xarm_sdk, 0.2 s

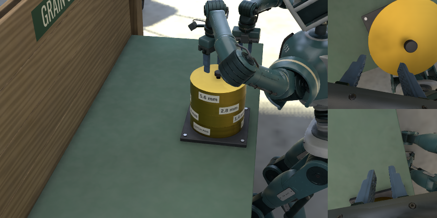R 350 -128 168, 0 -1 -100, -97 -26 0, 24. L 319 241 309, 0 -1 -100, -26 -97 1, 60. Base. Camera -326 1611 1156, 44 -70 -56, -86 -51 -2
right.set_servo_cartesian([350.3, -127.9, 168.1, 179.7, -0.3, -74.9])
right.set_gripper_position(188)
left.set_servo_cartesian([318.9, 240.5, 309.1, 179.2, 0.1, -14.9])
left.set_gripper_position(461)
base.move(0.0, 0.0, 0.0)

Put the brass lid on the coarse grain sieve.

right.set_servo_cartesian([350.4, -128.2, 168.0, 179.7, -0.3, -74.9])
left.set_servo_cartesian([316.3, 255.5, 315.0, 179.5, 0.3, -14.9])
base.move(0.1, -0.1, 0.0)
